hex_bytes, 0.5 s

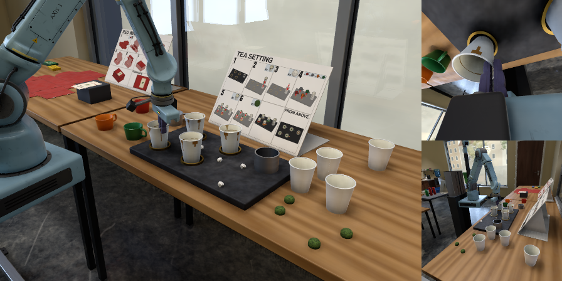R -154 430 1053, -6 99 11, 53 12 -84, 4. Base. Camera 505, 0 41 91, 100 1 0

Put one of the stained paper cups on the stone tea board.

8858885B9800800800FFF800800800
